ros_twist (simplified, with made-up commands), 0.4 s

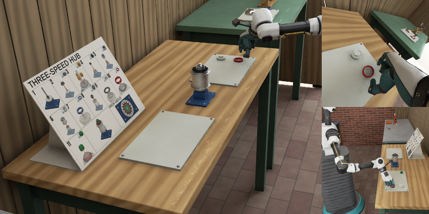R 409 -632 30, 17 1 -98, 9 -100 0, 30, tips 16 16 107, 16 78 107, 6 43 74, -10 40 66, -21 39 60. Base. Camera 751 1228 735, 2 -89 -45, -100 1 -6

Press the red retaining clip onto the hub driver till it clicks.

twist: {linear: {x: 0.036, y: 0.002, z: -0.042}, angular: {x: 0.00, y: 0.00, z: 0.00}}
gripper: {position: 0.030}
thumb: {thumb_x: 0.000, thumb_y: 0.000, thumb_z: 0.000}
index: {index_x: 0.000, index_y: 0.000, index_z: 0.000}
middle: {middle_x: 0.000, middle_y: 0.000, middle_z: 0.000}
ring: {ring_x: 0.000, ring_y: 0.000, ring_z: 0.000}
little: {little_x: 0.000, little_y: 0.000, little_z: 0.000}
cmd_vel: {linear: {x: 0.000, y: 0.000}, angular: {z: 0.000}}
